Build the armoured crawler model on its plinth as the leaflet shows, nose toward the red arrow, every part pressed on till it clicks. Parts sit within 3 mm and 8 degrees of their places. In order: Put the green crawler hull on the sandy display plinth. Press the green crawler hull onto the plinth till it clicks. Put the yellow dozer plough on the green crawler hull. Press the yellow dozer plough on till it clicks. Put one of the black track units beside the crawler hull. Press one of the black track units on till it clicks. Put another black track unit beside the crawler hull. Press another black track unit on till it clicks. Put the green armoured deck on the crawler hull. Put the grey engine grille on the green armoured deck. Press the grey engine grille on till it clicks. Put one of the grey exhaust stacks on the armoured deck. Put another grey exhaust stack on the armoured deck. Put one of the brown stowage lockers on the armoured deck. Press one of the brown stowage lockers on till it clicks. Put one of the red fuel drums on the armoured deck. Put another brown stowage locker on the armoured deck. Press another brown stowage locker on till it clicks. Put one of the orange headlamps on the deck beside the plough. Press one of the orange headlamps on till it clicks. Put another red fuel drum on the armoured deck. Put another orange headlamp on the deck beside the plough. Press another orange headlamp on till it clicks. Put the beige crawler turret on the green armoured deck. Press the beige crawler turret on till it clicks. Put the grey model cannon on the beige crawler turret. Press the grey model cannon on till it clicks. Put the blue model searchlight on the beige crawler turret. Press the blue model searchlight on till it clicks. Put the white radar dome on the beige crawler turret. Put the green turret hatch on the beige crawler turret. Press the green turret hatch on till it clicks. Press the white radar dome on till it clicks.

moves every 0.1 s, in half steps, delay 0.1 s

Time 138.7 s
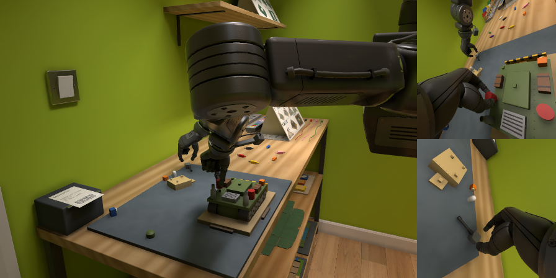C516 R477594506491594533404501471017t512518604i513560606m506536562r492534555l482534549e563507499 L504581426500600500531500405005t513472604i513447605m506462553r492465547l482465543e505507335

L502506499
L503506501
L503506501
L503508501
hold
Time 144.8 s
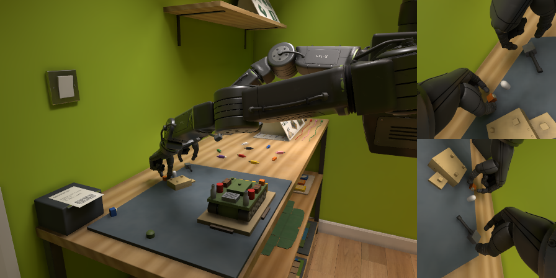C516 R477594507490594533404500471019t512517604i513561606m506536562r492534555l482534549e562506499 L460599478499600500570500429014t512479604i513442605m505463563r492466556l482467550e514530401

L505498496
hold
hold
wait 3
L506496494
hold
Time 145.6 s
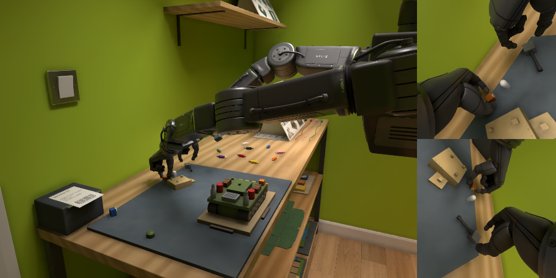C516 R477594507490594533404500471019t512517604i513561606m506536562r492534555l482534549e562506499 L460599478500600500570500429014t512479604i513442605m505463563r492466556l482467550e514531401

L506496492
hold
L505498494
hold
hold
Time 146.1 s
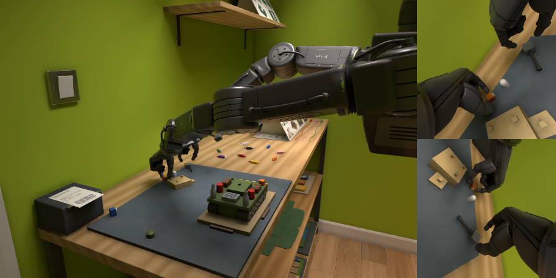C516 R477594507490594533404500471019t512517604i513561606m506536562r492534555l482534549e562506499 L460599478500600500570500429014t512479604i513442605m505463563r492466556l482467550e513530400

Lt501497500i500502500
L504496499t501496500
Li500503500
Lt500496500
Li500503500
Lt500497500
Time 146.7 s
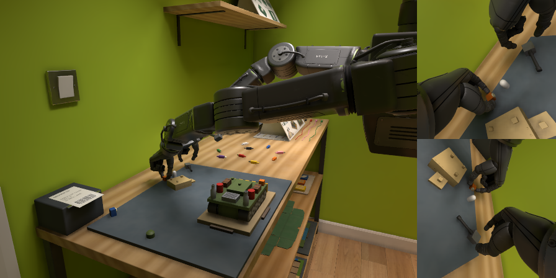C516 R477594507490594533404500471019t512517604i513561606m506536562r492534555l482534549e562506499 L460599478500600500570500429008t513475604i513445605m505463563r492466556l482467550e514530400

Lt500497500i500503500
Lt500497500
Lt500497500i500503500
Lt500501500i500499500
L505488496t500495498i500505498m500500499r500500499l501500499
L512476492500498500500t501488496i502511496m500500497r500500497l501500498e486474488
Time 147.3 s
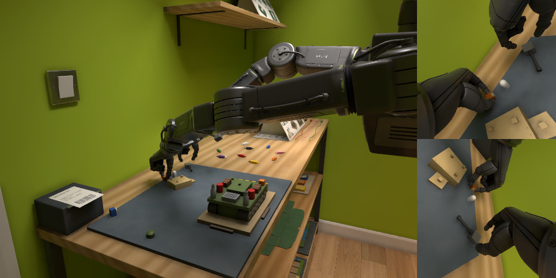C516 R477594507490594533404500471019t512517604i513561606m506536562r492534555l482534549e562506499 L460599478500600500570500429005t513472604i513447605m505463563r492466555l482467550e514530400

L533452479500494500500t501484494i502514495
L559432461500490500500t501486495m500500497l501500498
L594424439500486500500m500500497r500500498l501500498
L619424425499482498500r500500498
L635442416499478498500t502487495m500500497r500500498l500500498
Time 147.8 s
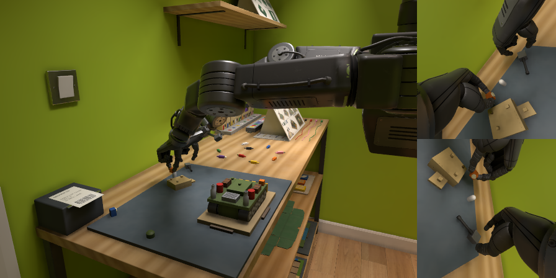C516 R477594507490594533404500471019t512517604i513561606m506536562r492534555l482534549e562506499 L469589472499600500574501433002t513470604i513448604m505463558r492466552l483467547e506518391

L641460414499478498500r500500498l500500498e481444426
L643478413500478500500e488462443
L641490414499478498500m500500498r500500498l500500498e493478458
L638496417499478498500e496492474
L630498421497478499500e495498485
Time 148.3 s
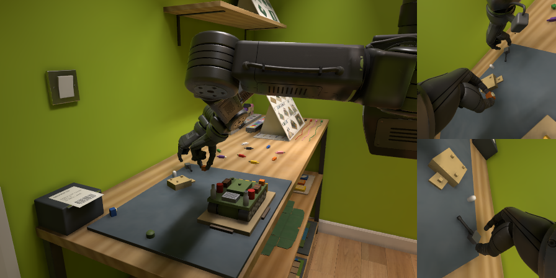C516 R477594506490594533404500471019t512517604i513561606m506536562r492534555l482534549e563507499 L497583455499600501584501445002t513470603i513448604m506463555r492467549l482467544e502506376

L606498437497482499500m500499498r500499499l500499499e502492506
L578498455e505482515
L546500473e504478513
L523498487500496500500
L510500493500498500500r500499499l500499500
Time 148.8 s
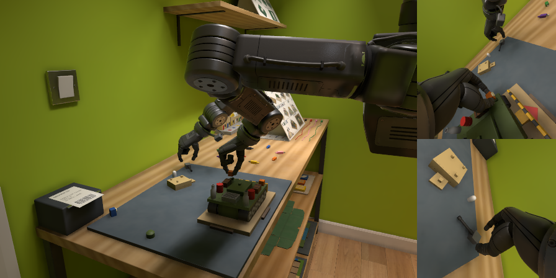C516 R477594506490594533404500471019t512517604i513561606m506536562r492534555l482534549e562507499 L514582445500600500588500453002t513470603i513448604m506462553r492466548l482466543e502504375

L503500497
hold
L502498499
hold
hold
L501500502
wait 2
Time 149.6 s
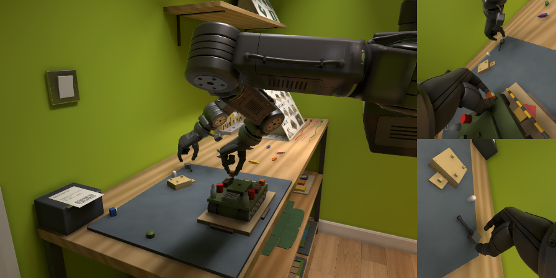C516 R477594506490594533404500471019t512517604i513561606m506536562r492534555l482534549e562506499 L515582445500600500589500454002t513470603i513448604m506462553r492465547l482465543e502503376

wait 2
L504500501e502496508
L505504503499498498500e504490513
L505506503e505486515
L503506501e504486513
L502508499e504494511
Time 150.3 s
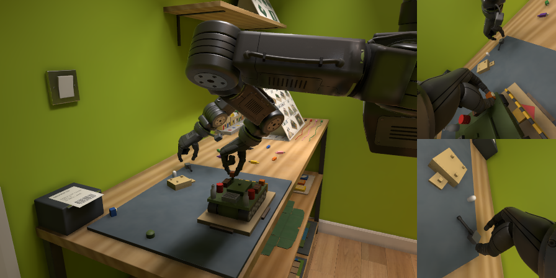C516 R477594506490594533404500471019t512517604i513561606m506536562r492534555l482534549e562506499 L515583445500600500589500454002t513470603i513448604m506462553r492465547l482465543e503502378

L501510497e502500508
hold
L501504497
hold
hold
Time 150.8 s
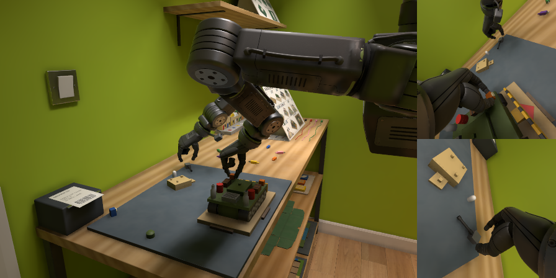C516 R477594506490594533404500471019t512517604i513561606m506536562r492534555l482534549e562506499 L515585445501600500589499455002t513470603i513448604m506462553r492465547l482465543e503501379

hold
hold
L502500499
hold
L501500497
L501500497
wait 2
L502500499t501491497i502510497r500499499
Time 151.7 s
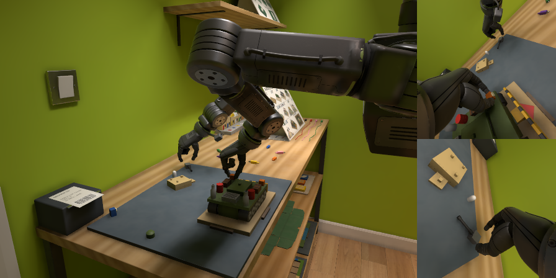C516 R477594506490594533404500471019t512517604i513561606m506536562r492534555l482534549e562506499 L515585445501600500589499455002t513470603i513448604m506462553r492465547l482465543e503501379

Lt500497499i500504499r500499500
Lt500501500i500499500r500501500
Lt500501500i500499500r500501500
Lt500501500i500498500
Lt500501500
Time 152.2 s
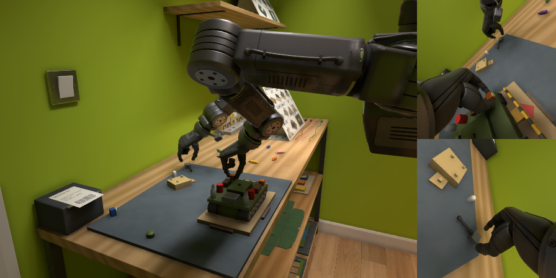C516 R477594506490594533404500471019t512517604i513561606m506536562r492534555l482534549e562506499 L515585445501600500589499455005t513472604i513447605m506462553r492465547l482465543e503501379

L501492497t500501500i500499500
L502482499
L496476501t500504500m500501503r500500501l500500501
L489476505i500499500m500501506r500501505l501502502
L480482510501500502500t500504501m500502506r500501504l500502505
L476490512i500499501m500502504l500501503
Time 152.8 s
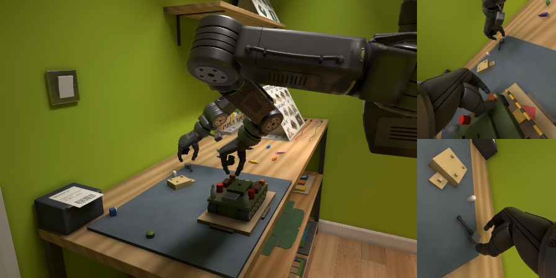C516 R477594506490594533404500471019t512517604i513561606m506536562r492534555l482534549e562506499 L514583446501600500589499455008t513475604i513445605m506463556r492465549l482466544e503500378

L482504510m500501503r500500502l500500502
L489516505t500501500l501500501
L497524503
L498526501m500499501r500500502l500500501
L497524499l500500502
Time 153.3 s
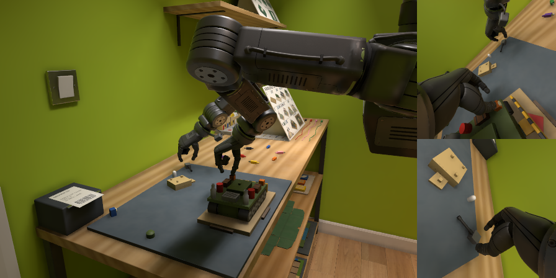C516 R477594506490594533404500471019t512517604i513561606m506536562r492534555l482534549e562506499 L511583448500600500589500455010t513477604i513444606m506465561r492466553l482467548e503500378

Lm500499501
Lt499502501r499500502
Lt499503501
hold
hold
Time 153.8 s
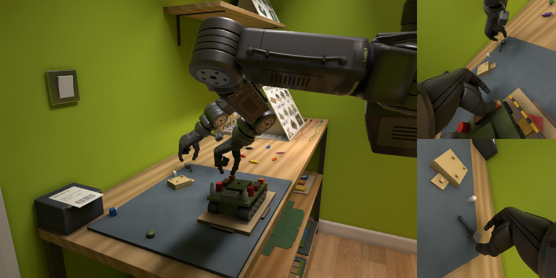C516 R477594506490594533404500471019t512517604i513561606m506536562r492534555l482534549e562507499 L511583448501600500589499455011t513477604i513444606m506464562r491466555l482467550e503501378

L499504496t499503502e502496506
L497492499
L487486504501506502500
L471486513501512502500t498502501
L440488529501522502500t499499500i500499500
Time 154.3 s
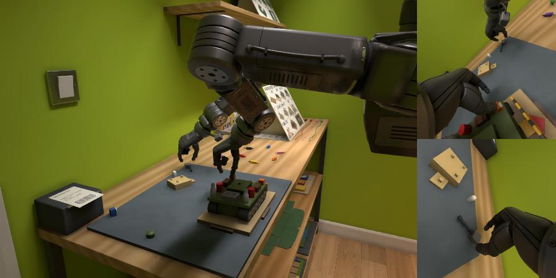C516 R477594506490594533404500471019t512517604i513561606m506536562r492534555l482534549e562507499 L510583448501600500589499454015t513481605i513444606m506464562r491466556l482467550e503500378

L411494545501530502500t500498499e500494494
L388502556501536502500t501498499m499500501e501502502
L375514562501542502500t501498499
L372530565503542501500e498552520
L379546561503540501500e501570535
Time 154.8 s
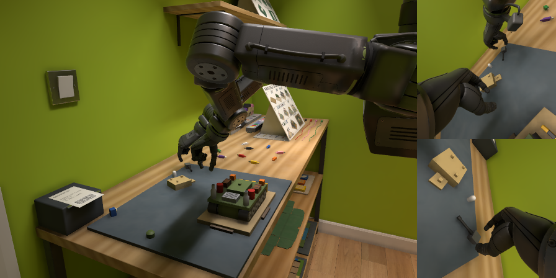C516 R477594506490594533404500471019t512517604i513561606m506536562r492534555l482534549e562506499 L493583457500600499578499437013t512478605i513443606m505464562r491466556l482467550e503499378

L400548548503534501500
L427540535503524503500
L460524521503514503500
L482510510
hold
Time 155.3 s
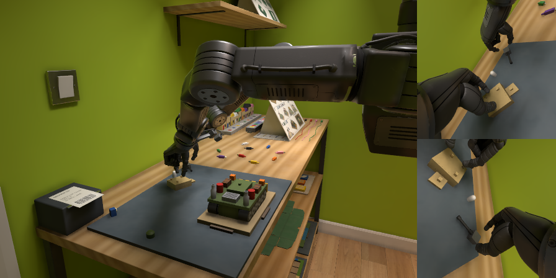C516 R477594507490594533404500471019t512517604i513561606m506536562r492534555l482534549e562506499 L473591467500600499563499422012t513478604i513443606m505464563r491466556l482467550e504510384

hold
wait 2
L503500497
Lt500503500i500498500
Lt500509500i500492500
Lt500514500i499487500
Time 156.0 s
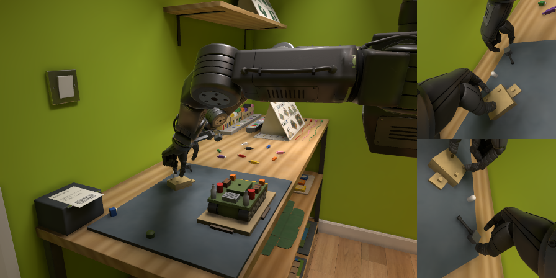C516 R477594507490594533404500471019t512517604i513561606m506536562r492534555l482534549e562506499 L472591467500600500562500421013t513478604i513443606m505464563r491466556l482467550e504511384

Lt500517500i499483500
Lt500514500i500487500
hold
hold
Lt500501500
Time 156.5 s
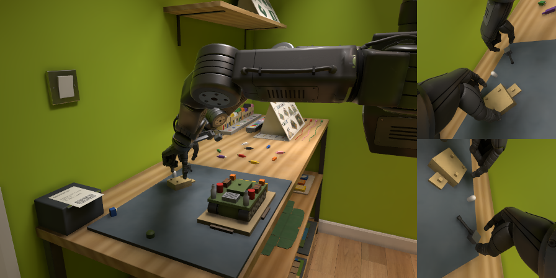C516 R477594507490594533404500471019t512517604i513561606m506536562r492534555l482534549e562506499 L472591467500600500562500421042t513498605i513424606m505464563r491466556l482467550e504511384

L502500499
L504514499
L504530499e502538499
L503538497
L501536497
L501524497
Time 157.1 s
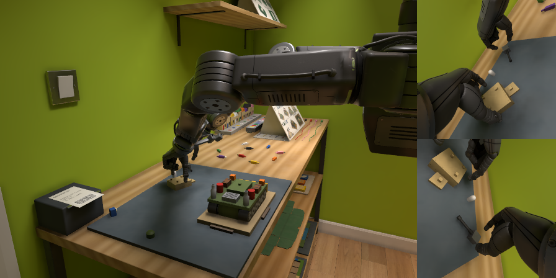C516 R477594507490594533404500471019t512517604i513561606m506536562r492534555l482534549e562506499 L473595467500600500562500421043t513499605i513423606m505464563r491466556l482467550e504515384

hold
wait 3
Lt500496500i500503500
hold
Lt500496500
Lt500496500i500503500
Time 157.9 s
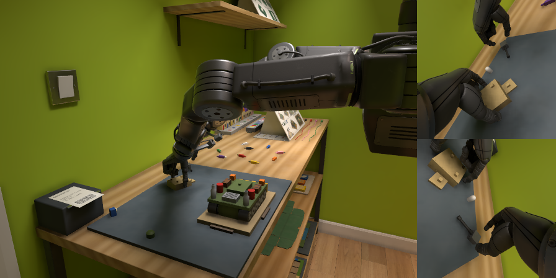C516 R477594507490594533404500471019t512517604i513561606m506536562r492534555l482534549e562506499 L472598467500600500562500421039t513496605i513426606m505464563r491466556l482467550e504518385

hold
Lt500497500i500503500
Lt500497500i499503500
Lt500497500
Lt500497500i500503500
hold
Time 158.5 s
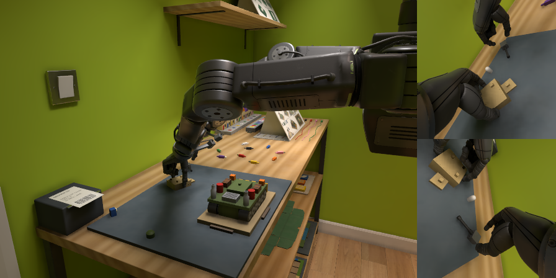C516 R477594507490594533404500471019t512517604i513561606m506536562r492534555l482534549e562506499 L473598467500600500562500421033t512492605i512429606m505464563r491466556l482467550e504518385

Lt501491499i501509499m501500498r500500498l500500498
Lt501484498i501515498m501500497
L510492493t501484498i501515498r500500497l501500498
L524482482502496499500t501482498i502518498m500500497l501499498
L546464460499488498500m500500497r500500498
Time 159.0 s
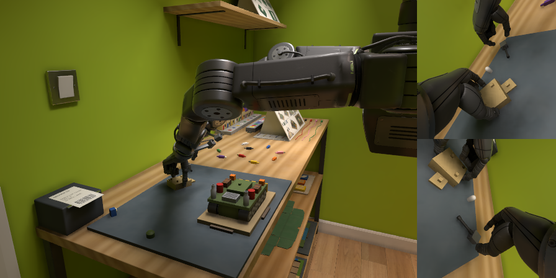C516 R477594507490594533404500471019t512517604i513561606m506536562r492534555l482534549e562506499 L473598467499600500562500421030t513490604i513431605m506463560r491466553l482467548e504518384

L576442434499480498500r500500498l500500498
L599420415500474500500m500500497r500500498l500500498e483440411
L616406401500468500500e488436407
L622408395500466500500t501482497m500500497r500500498l500499498e495440418
L625420392500466500500e500452427
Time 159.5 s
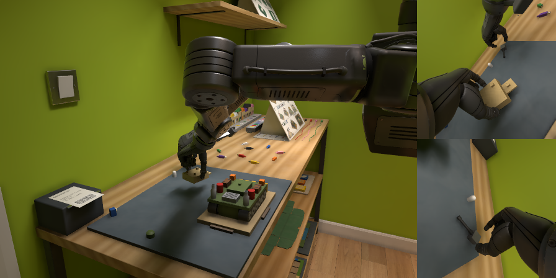C516 R477594506490594533404500471019t512517604i513561606m506536562r492534555l482534549e562506499 L489585452500600500573500432030t513490605i514431606m506463555r491466550l482466545e501509370

L625444392497466499500m500499498r500499498l500499498e501468443
L622468395497468499500e505472469
L607490408497472499500e505468494
L584508428497478499500e504468513
L555512454497484499500r500499499e502476520
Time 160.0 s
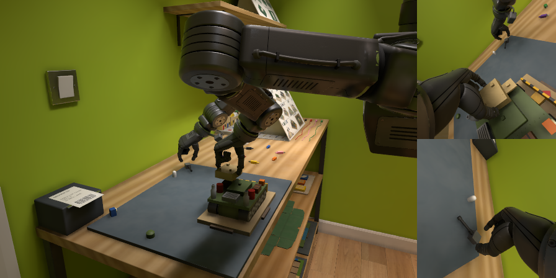C516 R477594506490594533404500471019t512517604i513561606m506536562r492534555l482534549e562507499 L513576432500600501586501450031t513490604i514431606m506462553r492466548l482465543e501501359

L530512474e501484516
hold
hold
L504500499
hold
hold
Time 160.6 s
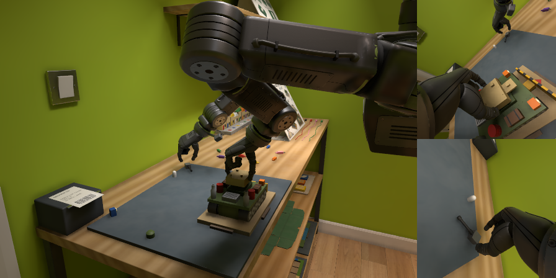C516 R477594506490594533404500471019t512517604i513561606m506536562r492534555l482534549e562506499 L518578428500600500589500454031t513490604i514431606m506462553r492465547l482465543e501498362

L504500499500498500500
L506502498500496500500e501490510
L506504498e503484516
L504506499e507484521
L502510499t502482497i500518497r500499499
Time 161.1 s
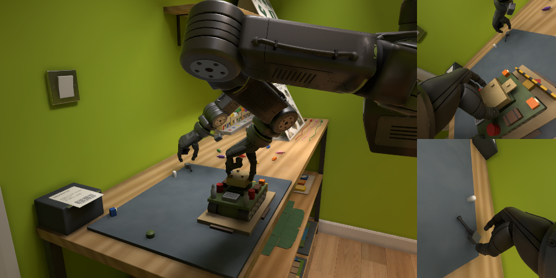C516 R477594506490594533404500471019t512517604i513561606m506536562r492534555l482534549e562506499 L518579428500600500590499456031t513490604i514431606m506462553r492465547l482465543e502497364

L502512499
hold
hold
hold
hold
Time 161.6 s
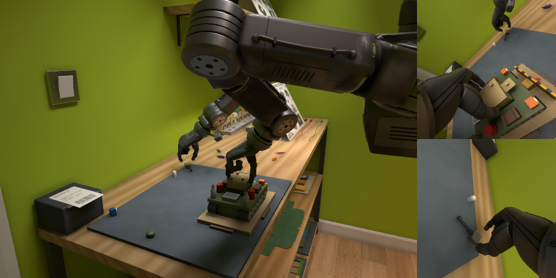C516 R477594506490594533404500471019t512517604i513561606m506536562r492534555l482534549e562506499 L518580428500600500590500456031t514490604i512431605m506462553r492464547l482465543e502496365

R506512498e502524508 L502500499501506502500t500487499i502513499
R506524498e505534509 L502502499501510502500t500496500i501505500
R506530498e503540510 Lt500501500i500499500
R506528498e504536505 L502500499500506500500t500501500
R506518498e504528505 Lt500501500i499498500
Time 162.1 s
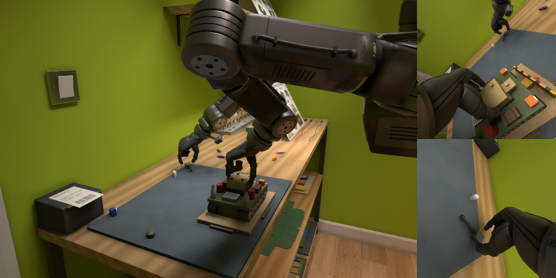C516 R477597506490594533404500471019t512517604i513561606m506536562r492534555l482534549e563510500 L518581428500600500588500453032t514491605i512430605m506462553r492464547l482465543e502496365

Re501516502 L501498497t500502500i500498500
R503502497 L499484498t500506500i500494500m500500501r500501501l500500501
L496470501500498500500i501496500m500501505l501502502
L480460510500496500500i501498500m500500505r500502505l501502504
L464462520500492500500t499501500m500500505r500501504l500501503e506470494
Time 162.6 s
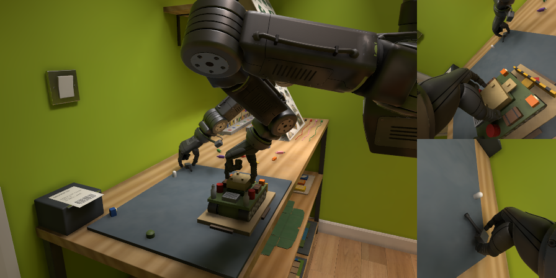C516 R477599507490594533404500471019t512517604i513561606m506536562r492534555l482534549e563513500 L518579428500600500588500452040t513496605i512424605m506463555r492465548l482466544e502495364

L457482524500492500500m500500505l500500502e505484503
L460502521500492500500r500500502l500500501
L475520514l500500501
L487526506r500500502l500500501
L498528501l500500501
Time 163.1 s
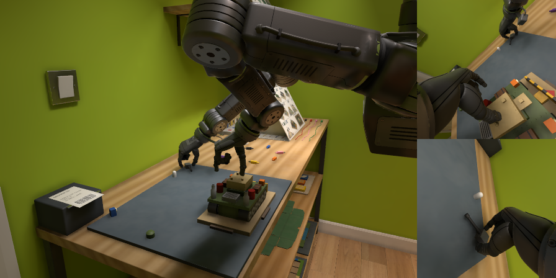C516 R477599506490594533404500471019t512517604i513561606m506536562r492534555l482534549e563513500 L510576432500600500590500456041t513497605i512424605m506463562r492466552l482467547e503492364

L502528499r500500502l501500501
L503528497l501500501
L501526497501500502500t501498500l500500501
Lr500500501l500500502
Lt502498501
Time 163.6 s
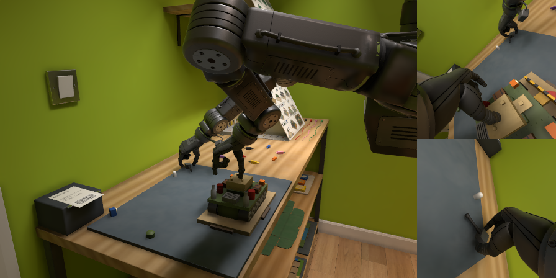C516 R477599506490594533404500471019t512517604i513561606m506536562r492534555l482534549e563513500 L510579432502600499590498456042t511498604i512424605m506463562r492466555l482467549e502494364

Lt502497501
Lt503497501
Lt503496501
hold
Lt503495502
Lt504495502
hold
Lt504495501
hold
